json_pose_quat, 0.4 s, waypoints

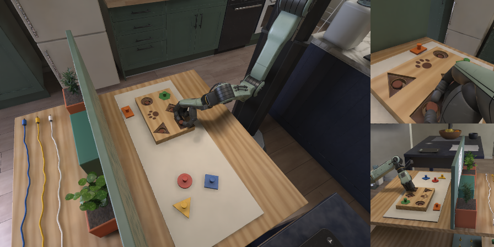R 594 -204 35, 42 -7 -91, -17 -99 0, 8, tips 23 36 129, 24 73 131, 8 53 83, -14 49 73. Base. Camera 1073 103 748, -54 -32 -78, -57 82 6
{"arm": {"position": [0.594, -0.204, 0.035], "rotation": [0.016, 0.973, -0.083, 0.216], "gripper": 0.008, "thumb": [0.023, 0.036, 0.129], "index": [0.024, 0.073, 0.131], "middle": [0.008, 0.053, 0.083], "ring": [-0.014, 0.049, 0.073]}, "base": [0.000, 0.000, 0.000]}

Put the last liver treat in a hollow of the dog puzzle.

{"arm": {"position": [0.593, -0.205, 0.034], "gripper": 0.007, "thumb": [0.022, 0.036, 0.129], "index": [0.024, 0.072, 0.130], "ring": [-0.014, 0.049, 0.074]}}
